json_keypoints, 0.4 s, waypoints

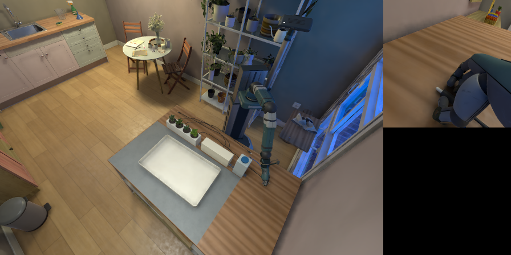R 787 -21 822, 30 38 -87, 80 -60 1, 13, tips 17 27 107, 17 67 108, 6 43 75. Base. Camera 1271 -690 2159, -63 6 -77, 8 100 2
{"arm": {"points": [751.0, -66.5, 927.1, 773.2, -10.5, 822.0, 799.8, -30.5, 822.3], "thumb": [17.1, 26.8, 106.6], "index": [17.3, 66.9, 107.6], "middle": [6.4, 43.3, 74.5]}, "base": [0.0, 0.0, 0.000]}

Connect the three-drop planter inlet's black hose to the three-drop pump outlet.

{"arm": {"points": [736.2, -75.2, 921.5, 758.8, -19.1, 816.6, 784.4, -38.8, 816.6], "thumb": [17.0, 27.0, 106.5], "index": [17.1, 66.8, 107.5], "middle": [6.4, 43.5, 75.1]}}
